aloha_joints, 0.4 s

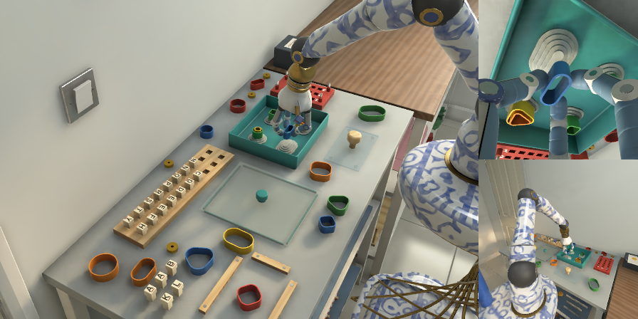R joints -41 37 -39 106 28 39 -11, 539 72 70, 14 -6 -99, 99 0 14, 23, tips 0 -20 147, 17 10 146, -16 10 147. Torso joints 561. Base. Camera 129 1099 864, 37 -68 -64, -87 -49 2
[-0.712, 0.647, -0.675, 1.849, 0.485, 0.685, -0.195, 0.16, 0.000, -0.020, 0.147, 0.017, 0.010, 0.146, -0.016, 0.010, 0.147, 0.561, 0.000, 0.000, 0.000]

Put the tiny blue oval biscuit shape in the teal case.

[-0.673, 0.715, -0.654, 1.777, 0.491, 0.762, -0.181, 0.06, 0.000, -0.014, 0.145, 0.015, 0.007, 0.145, -0.014, 0.006, 0.146, 0.561, 0.000, 0.000, 0.000]
